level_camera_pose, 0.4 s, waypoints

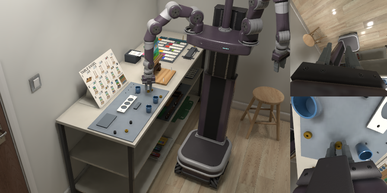R 26 1259 1958, -1 100 0, -99 -1 -11, 21. L 798 888 1632, 20 96 18, -81 27 -52, 40. Base. Camera 2112, 0 56 83, 100 0 0
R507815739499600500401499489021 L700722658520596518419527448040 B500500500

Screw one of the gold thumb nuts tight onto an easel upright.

R507801739500600500401500489000
